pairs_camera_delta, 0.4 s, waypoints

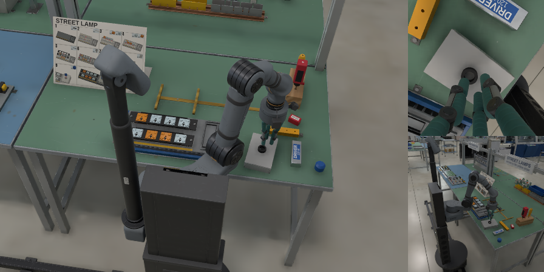R 247 15 1766, -3 65 76, 90 35 -27, 22. Base. Camera 1453, 3 -65 -76

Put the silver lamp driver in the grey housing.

position x=+55 y=-7 z=-2 rotation rx=+0.9 ry=-19.5 rz=-22.6 grip=+51 | base forward=+0 left=+1 turn_left=+0.0
